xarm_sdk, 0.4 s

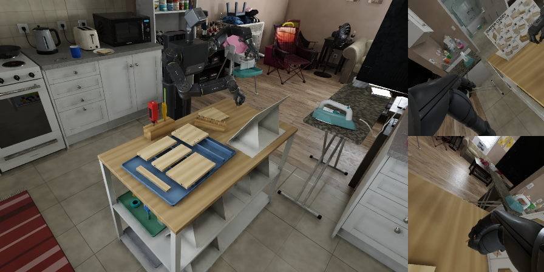R 561 0 915, 1 0 -100, 44 90 0, 0, tips 13 32 104, 20 46 105, 6 43 105, -8 35 50, -18 34 45. L 377 371 1120, 0 -1 -100, -100 0 0, 81, tips 13 10 103, 18 -89 104, 3 -90 105, -11 -90 102, -24 -88 86. Base. Camera 1346 -1274 1646, -53 63 -57, 73 68 7
right.set_servo_cartesian([560.8, -0.2, 914.5, -180.0, 0.6, 153.9])
right.set_gripper_position(0)
right.move_thumb(12.9, 32.4, 104.3)
right.move_index(20.0, 45.6, 105.1)
right.move_middle(5.5, 43.2, 104.9)
right.move_ring(-8.2, 35.3, 49.7)
right.move_little(-18.4, 34.2, 45.3)
left.set_servo_cartesian([377.2, 370.5, 1119.6, -179.9, -0.4, -90.0])
left.set_gripper_position(850)
left.move_thumb(12.6, 10.4, 103.3)
left.move_index(17.7, -89.0, 104.3)
left.move_middle(3.3, -89.5, 105.2)
left.move_ring(-10.5, -90.1, 102.1)
left.move_little(-23.7, -87.9, 85.7)
base.move(0.0, 0.0, 0.0)

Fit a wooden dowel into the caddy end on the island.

right.set_servo_cartesian([495.8, -38.5, 870.2, -179.9, -0.1, 174.6])
right.move_thumb(12.6, 37.5, 102.7)
right.move_index(19.1, 42.4, 104.5)
right.move_middle(5.4, 41.4, 104.0)
right.move_ring(-8.2, 35.4, 49.6)
right.move_little(-18.2, 34.2, 45.2)
left.set_servo_cartesian([377.2, 370.6, 1119.5, -179.9, -0.4, -90.0])
base.move(-0.1, 0.0, 0.0)
